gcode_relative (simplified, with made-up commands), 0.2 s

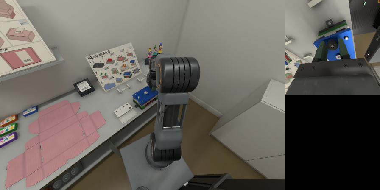R 435 -170 103, 1 0 -100, -100 -1 -1, 34. Base. Head -27 49. Camera 9 131 611, 58 -30 -76, -45 -89 0

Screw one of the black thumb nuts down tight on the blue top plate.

G91 G1 X0.0 Y0.1 Z0.0 A-0.4 B0.3 C23.9 S33.8
